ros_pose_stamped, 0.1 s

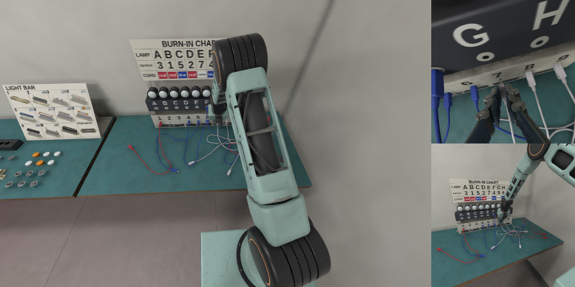R 695 74 70, 49 -1 -87, -2 -100 0, 11. Camera -3 130 708, 64 -4 -77, -6 -100 0
pose: {position: {x: 0.6949, y: 0.0744, z: 0.0700}, orientation: {x: 0.967, y: -0.009, z: 0.256, w: 0.005}}
gripper: {position: 0.0108}

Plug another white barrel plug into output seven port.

pose: {position: {x: 0.6989, y: 0.0741, z: 0.0700}, orientation: {x: 0.967, y: -0.009, z: 0.256, w: 0.005}}
gripper: {position: 0.0055}
